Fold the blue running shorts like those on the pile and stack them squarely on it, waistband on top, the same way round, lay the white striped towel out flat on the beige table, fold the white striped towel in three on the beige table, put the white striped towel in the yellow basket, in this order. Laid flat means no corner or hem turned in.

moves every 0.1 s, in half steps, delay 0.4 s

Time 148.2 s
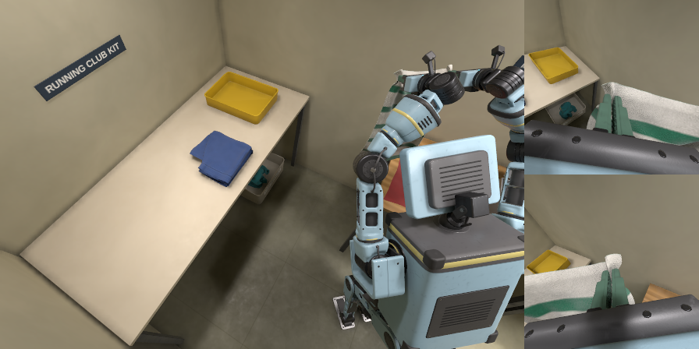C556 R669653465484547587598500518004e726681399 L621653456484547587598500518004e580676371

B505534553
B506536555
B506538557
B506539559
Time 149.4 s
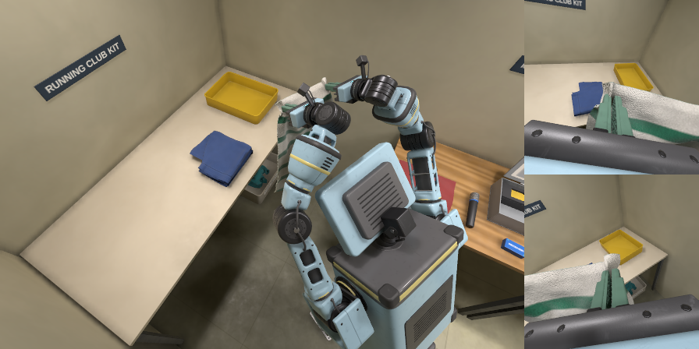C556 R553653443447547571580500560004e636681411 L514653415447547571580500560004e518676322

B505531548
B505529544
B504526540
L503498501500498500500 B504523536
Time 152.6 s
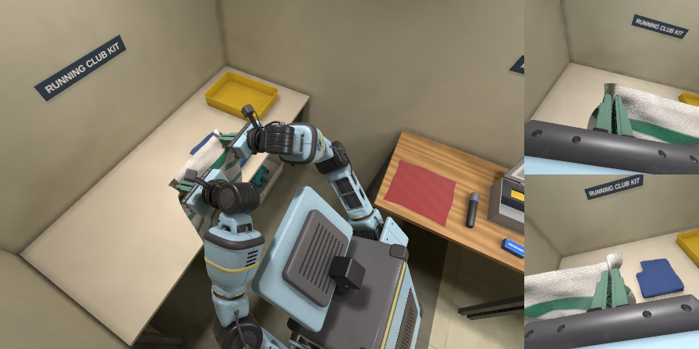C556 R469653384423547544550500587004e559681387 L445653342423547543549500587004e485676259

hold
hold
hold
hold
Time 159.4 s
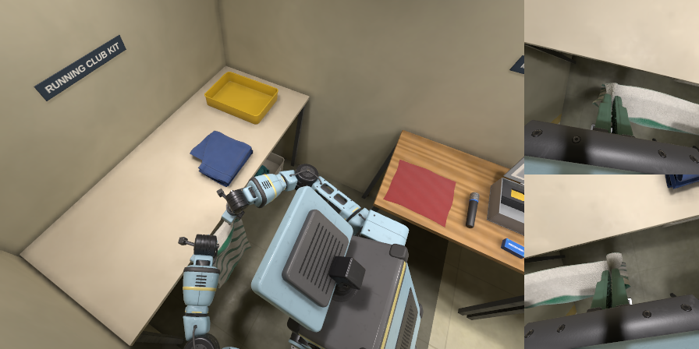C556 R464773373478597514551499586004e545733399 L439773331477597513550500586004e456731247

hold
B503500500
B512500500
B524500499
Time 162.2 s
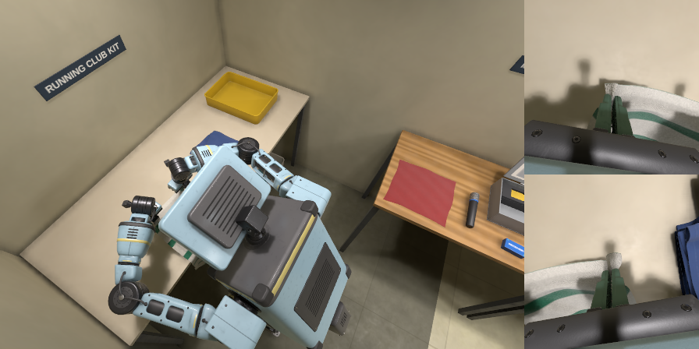C556 R403773410478596514552499586004e484733436 L378773368478597513551500586004e394731285

hold
hold
hold
hold
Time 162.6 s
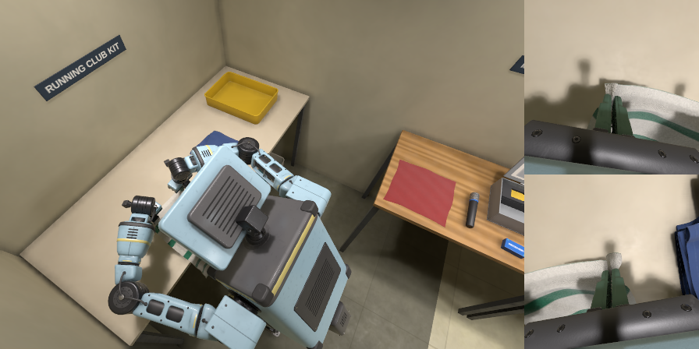C556 R403773411478596514552499586004e484733436 L378773369478597513551500586004e394731285

hold
hold
hold
B504500500
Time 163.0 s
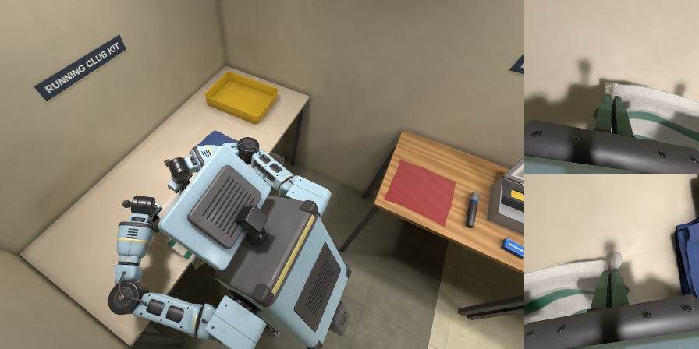C556 R403773410478596514552499586004e484733436 L378773369478597513551500586004e394731285

B513500500
B525500500
B536500500
B546500500
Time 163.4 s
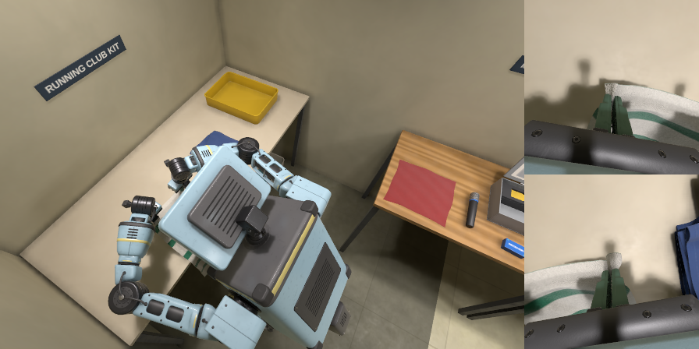C556 R403773411478596514552499586004e483733436 L378773369478597513551500586004e393731285

B554500500
B560500500
B563500501
B564500501
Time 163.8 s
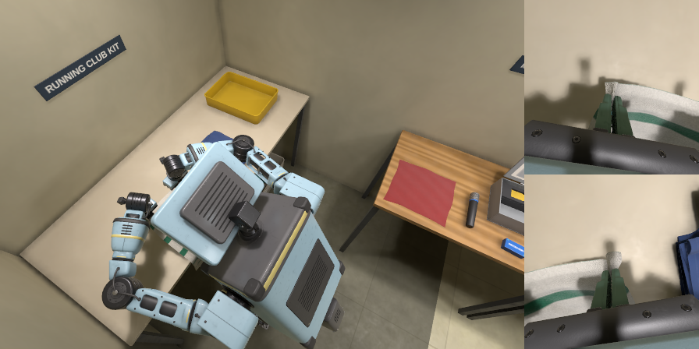C556 R393772417478596514552500586004e471733444 L368772375477596514551500586004e381731292

B564500500
B560500500
B555501500
B548501500
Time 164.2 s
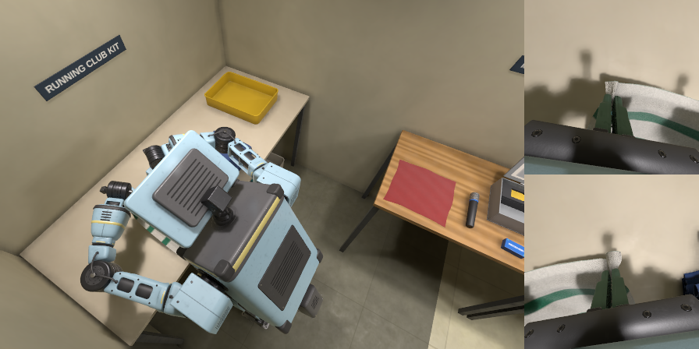C556 R370773430478597514551500586004e447733457 L344773388478597513551500586004e357731306

B539500500
B528500500
B517500500
hold
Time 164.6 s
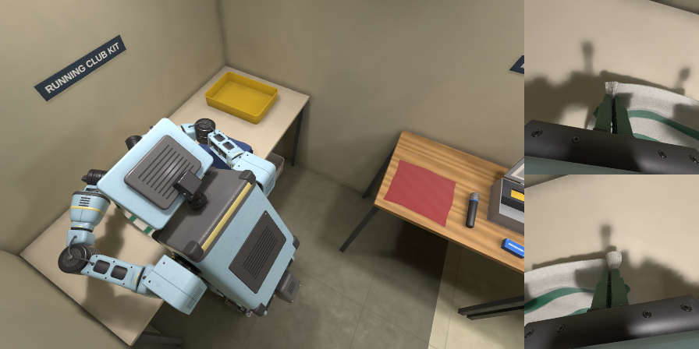C556 R349773442478597514551500586004e430733467 L324773400478597513551500586004e341731316

hold
hold
hold
hold
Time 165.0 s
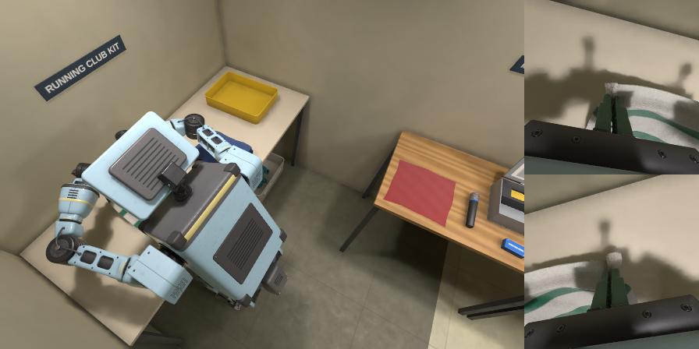C556 R338773449478597514551500586004e418733474 L313773407478597513551500586004e329731323

hold
hold
R496508501499500498500 L496508501499500498500
R490518506499500496500 L491518506499500496500
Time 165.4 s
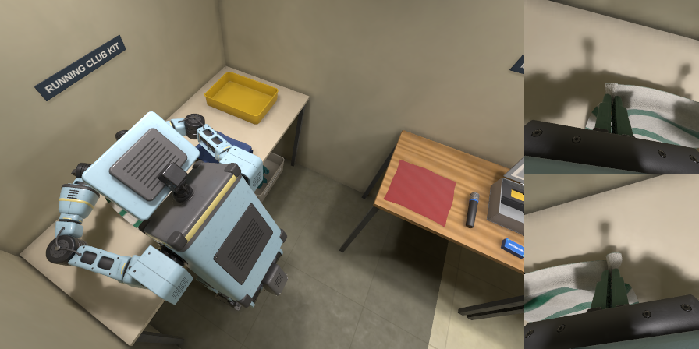C556 R339772448478596514551500586004e419733474 L313772406477596513551500586004e329731322

R484530509496500495500 L486528508496500495500
R482534509495498493500 L482534509495500493500
R482536509495498493500 L482538509495498493500
R485538510495500493500 L484538509495498493500
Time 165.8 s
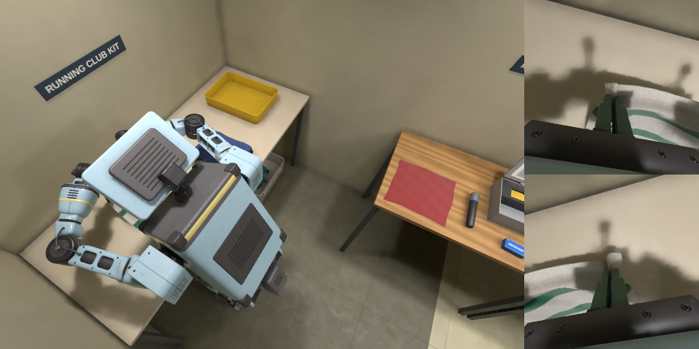C556 R338774449479597514551499586004e418734473 L313774406479597513551500586004e329732323

R485540510494500491500 L485538510494500491500
R484538509494498491500 L487538510496500491500
R486540508494498491500 L486540508497500493500
R488538507497500493500 L487538505495500493500
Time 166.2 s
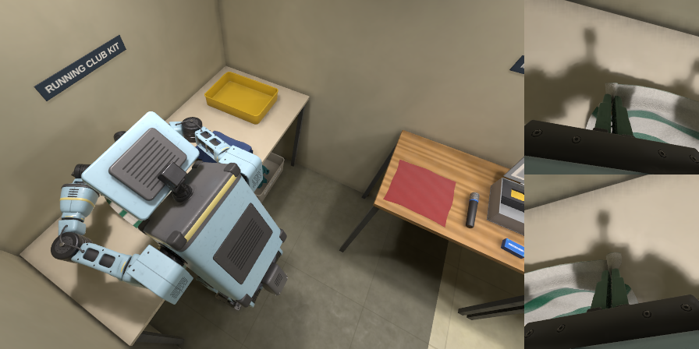C556 R334781451484598510551500586004e415738470 L309781409483598510551500586004e331735328

R489536504497500493500 L490536506494500491500
R491532506497500493500 L491532506495500493500
R495524504496500495500 L493524503496498495500
R496518501497500497500 L496518501
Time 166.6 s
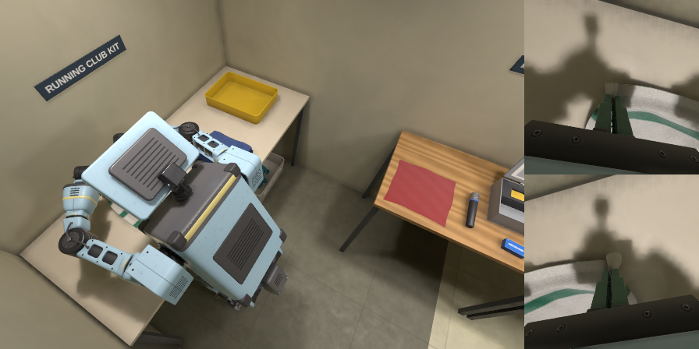C556 R331790453490599506551500586004e411741465 L306790410490599506551500586004e333739333

L498510501499500498500
R500502500
hold
hold
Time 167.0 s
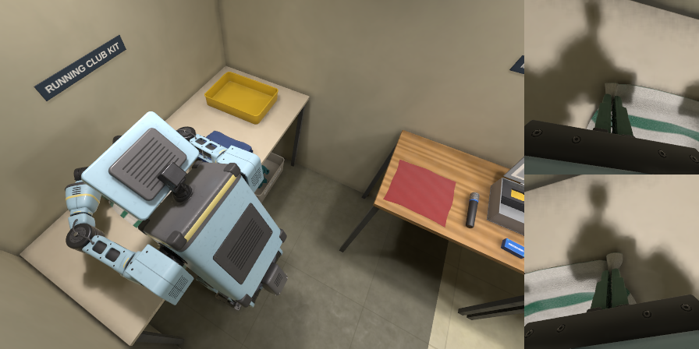C556 R329796454495600503551500586004e408744462 L304796411495600503550500586004e335741338

R500502500499500498500 L500502500
R497506499 L501504502499498498500
R497508497499500496500 L501508502497498497500
R499510496498500494500 L501510504496500495500
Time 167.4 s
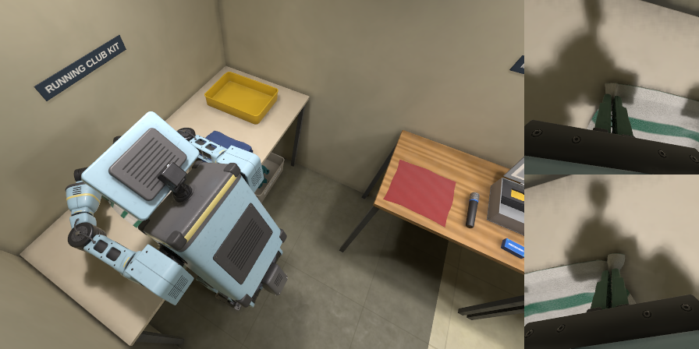C556 R329797454495600503551500586004e408744461 L304797412495600503551500586004e335741338

R499510498 L501510504496500495500
R497510499499500496500 L501508504499500496500
R497508499 L501508502499500498500
R497506499499498498500 L500506500499500498500
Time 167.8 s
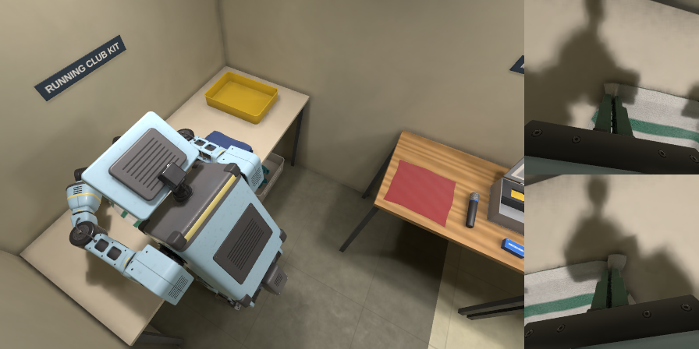C556 R329799453498600501551500586004e407744459 L304799412497600501550500586004e336742341

R501506502499500498500
hold
hold
hold
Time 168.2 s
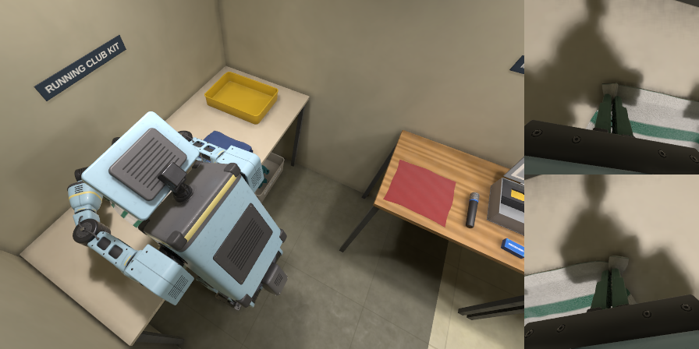C556 R328800453500600500550500586004e405744457 L304800412500600500551500586004e337743342

R500504500
L499502503
L498504501
L500504500
R501502502 L500504500
hold
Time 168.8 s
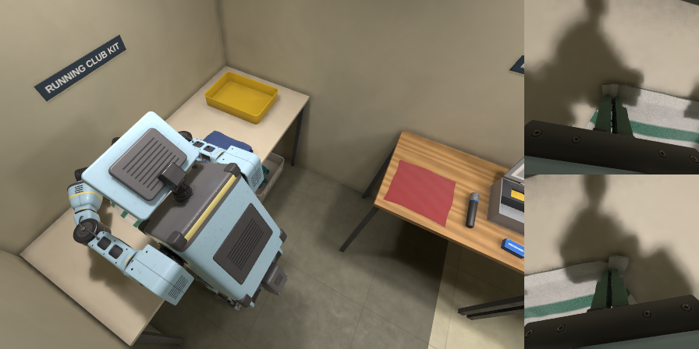C556 R328800453500600500551500586004e405744457 L304800412500600500551500586004e338743343

L500504500
R501504502500500500510 L499504498500500500510
R501504504500500500509 L496504495500500500509
R504502509500500500511 L495502493499498498509
R504498509 L495500493
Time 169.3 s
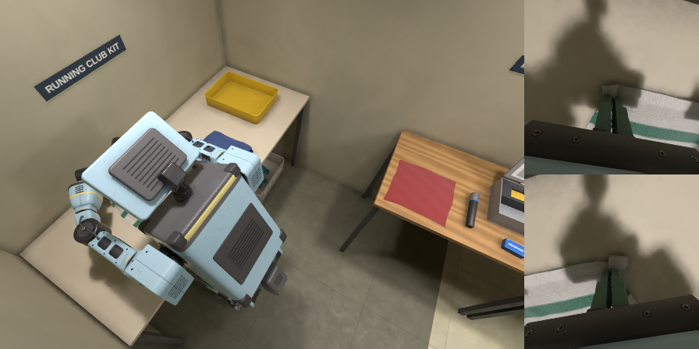C556 R328800453500600500551500586004e405744457 L304801413500600500551500586004e338743343

R506500509500500500509 L496500491500500500507
R505500507 L496500491
R503500507500500500507 L494500491500500500506
R503502507 L495500493
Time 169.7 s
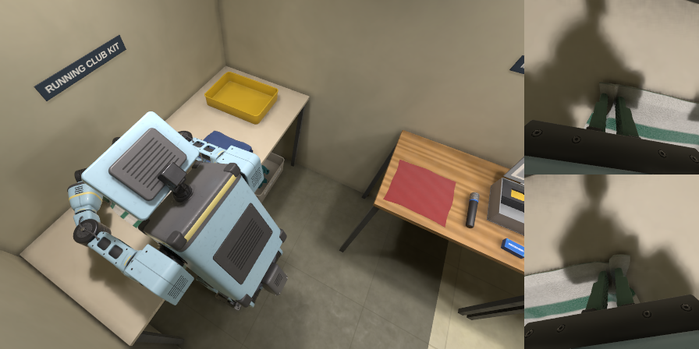C556 R329800454500600500551500586017e406745457 L304801412500600500550500586019e337743342

R506504509500500500507 L495502493500500500507
R506504509 L495502493
R506502509500500500507 L494502491500500500507
R505504507 L496504491
